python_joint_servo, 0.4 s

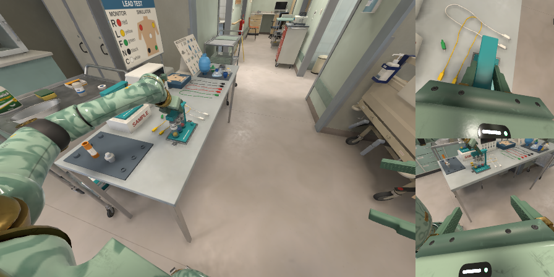R joints 25 44 18 136 -111 100 -61, 416 -215 257, 36 82 -44, 93 -32 17, 110. L joints 70 61 -54 100 73 -81 -115, 641 386 136, 64 7 -77, 10 -99 -1, 35. Torso joints 237. Base. Camera 186 32 494, 66 28 -70, 39 -92 0
right.servo_j([0.435, 0.774, 0.307, 2.365, -1.936, 1.745, -1.060])
right.gripper.move(0.110)
left.servo_j([1.223, 1.057, -0.940, 1.737, 1.279, -1.420, -2.012])
left.gripper.move(0.035)
torso.move(0.237)
base.move(0.000, 0.000, 0.000)

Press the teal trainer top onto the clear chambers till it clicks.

left.servo_j([1.216, 1.055, -0.943, 1.735, 1.273, -1.415, -2.011])
left.gripper.move(0.000)
